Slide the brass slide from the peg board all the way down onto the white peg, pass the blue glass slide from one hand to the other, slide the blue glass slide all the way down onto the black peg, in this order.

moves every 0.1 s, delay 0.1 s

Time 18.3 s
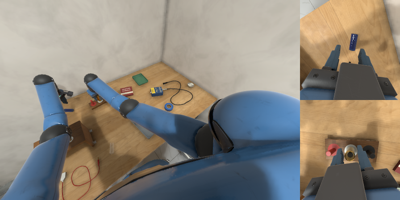C550 R401646378472594521560500580039e481595317 L352639350477597500502500600050e407601285

R513476498 L509504506500498500500
R519472501 L509503506
R524473504 L508503505500499500500
R525478506 L506502504
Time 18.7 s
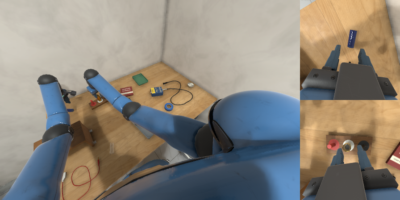C550 R406637377472594521560500580039e484601317 L355641353477597500500500600050e409601286

R521486508
R514494506 L501500500
R507498503
hold
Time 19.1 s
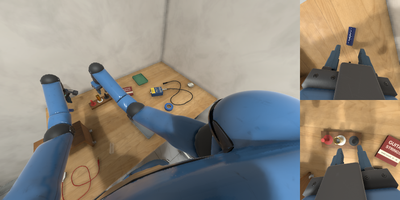C550 R415630380472594521560500580039e487604319 L357642354477597500499500600050e410601286

R500499500
hold
hold
L500502500
L499506500
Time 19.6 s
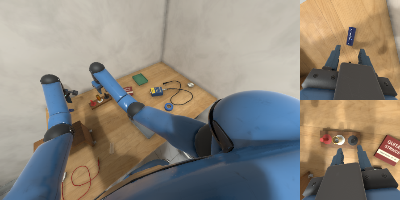C550 R416630380472594521560500580039e488604319 L357642354477597500499500600050e410601286

L497512500
L496516500
L495520500
L495522500
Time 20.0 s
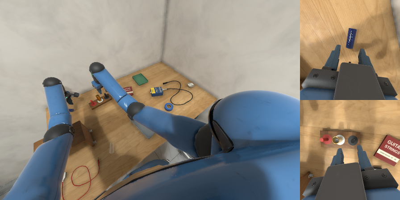C550 R415630380472594521560500580039e488604319 L355648354478597500499500600050e410601286

L495520500
L496517500
L497512500
L498508500
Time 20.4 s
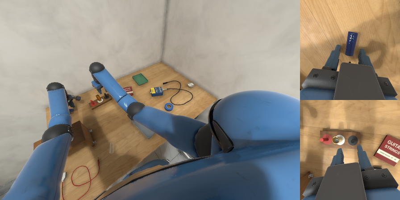C550 R415630380472594521560500580039e488604319 L353657354478597500499500600050e409601286

hold
hold
hold
hold
R500500500500500500507 L501500500500500500460
